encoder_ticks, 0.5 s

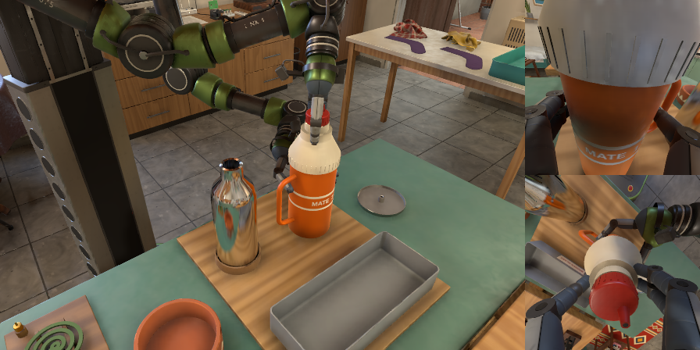R joints -41 52 56 -42 -111 -92, 609 152 1144, 0 0 -100, -47 88 0, 56, tips 0 -37 145, 12 36 146, -12 37 147. L joints 16 2 81 82 -85 0, 606 154 1003, 85 -49 -20, -50 -87 0, 96, tips 0 55 145, 12 -58 147, -12 -58 147. Torso joints 764. Base. Camera 936 -453 1520, -49 64 -59, 80 60 -1
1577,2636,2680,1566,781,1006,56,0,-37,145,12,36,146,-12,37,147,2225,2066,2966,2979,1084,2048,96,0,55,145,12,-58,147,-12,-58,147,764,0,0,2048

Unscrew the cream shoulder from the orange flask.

1579,2591,2765,1586,880,828,41,0,-11,139,12,15,142,-12,15,143,2239,2104,2922,2970,1010,2031,81,0,28,144,12,-34,147,-12,-34,147,764,0,0,2048
